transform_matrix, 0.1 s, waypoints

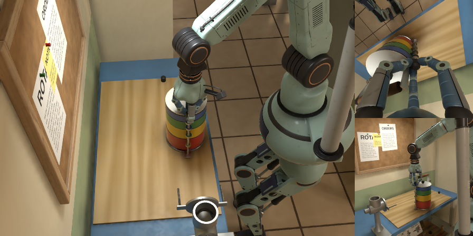R 338 191 223, -1 -1 -100, 78 63 -1, 10, tips 0 -10 144, 13 10 145, -11 5 144. Base. Camera 334 947 1095, 3 -64 -76, -100 -5 0
matrix: -0.627 0.779 -0.008 0.338 0.779 0.627 -0.007 0.191 -0.001 -0.010 -1.000 0.223; gripper: 0.010; thumb: 0.000 -0.010 0.144; index: 0.013 0.010 0.145; middle: -0.011 0.005 0.144
base: 0.000 0.000 0.000

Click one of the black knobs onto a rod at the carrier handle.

matrix: -0.616 0.788 -0.005 0.338 0.788 0.616 -0.011 0.190 -0.005 -0.011 -1.000 0.225; gripper: 0.018; thumb: 0.000 0.007 0.134; index: -0.010 -0.005 0.129; middle: 0.012 -0.007 0.128
base: -0.001 0.000 0.000
